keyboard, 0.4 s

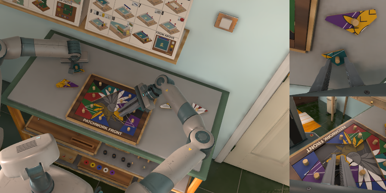R 30 1399 825, -71 67 -22, -30 0 95, 11. L -214 1408 1097, -4 93 37, -99 0 -10, 36. Base. Camera 1451, 8 83 55, 100 -10 0

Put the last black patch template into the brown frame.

R> d1 f2 z12 L> d1 f2 x36
